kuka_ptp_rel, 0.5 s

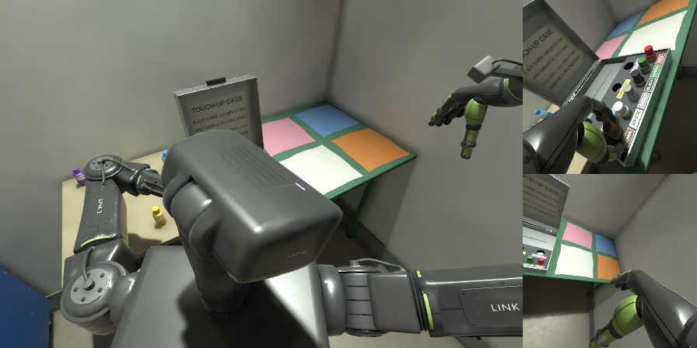R joints 24 117 20 92 116 -94 10, 315 -451 1197, 0 0 -100, 100 0 0, 96, tips 15 -12 123, 21 106 124, 4 106 125, -13 107 122, -28 104 102. L joints 93 26 -93 136 52 -95 104, 365 26 857, 4 -4 -100, -100 9 -4, 41, tips 15 -16 124, 24 -72 126, 6 -72 125, -10 -41 65, -22 -40 58. Torso joints 293. Base. Camera -129 -58 1497, 73 1 -68, 1 -100 -1

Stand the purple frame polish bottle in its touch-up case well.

R: PTP_REL {A1 0.14, A2 -0.17, A3 -0.11, A4 0.22, A5 -0.13, A6 0.03, A7 0.10}
L: PTP_REL {A1 3.62, A2 0.25, A3 5.46, A4 -0.37, A5 7.12, A6 -1.82, A7 -2.02}
L: GRIP(35.0)
L: SET_thumb({thumb_x -0.5, thumb_y -6.2, thumb_z -0.3})
L: SET_little({little_x 0.7, little_y 1.2, little_z 2.0})
SET_torso({t1 1.1})
